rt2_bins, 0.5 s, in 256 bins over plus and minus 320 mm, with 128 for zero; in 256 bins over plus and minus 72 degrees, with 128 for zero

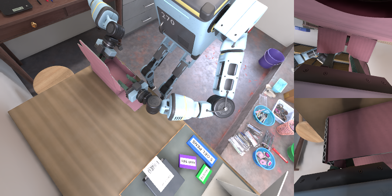R 505 -172 788, 63 -2 -77, -2 100 -4, 14. L 475 20 826, 1 -99 -13, 100 1 1, 45. Base. Camera 741 331 1448, -40 -23 -89, -71 69 15

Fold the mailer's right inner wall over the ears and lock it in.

0 128 127 128 124 128 129 222 128 128 128 128 128 128 150 128 128 128
